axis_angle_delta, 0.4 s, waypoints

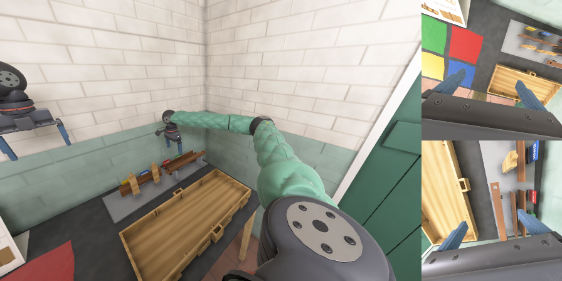R 800 -520 282, 0 0 -100, 100 0 0, 110. L 797 -27 508, 0 0 -100, 0 -100 0, 110. Base. Head -50 27. Camera 126 -76 744, 57 -68 -46, -77 -64 1

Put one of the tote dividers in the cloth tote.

right position: 0.0 -0.2 0.0
left position: 0.0 -0.2 0.0; rotation: 0.94 -0.05 -0.34 0.1
base: 2.2 -5.6 -2.0
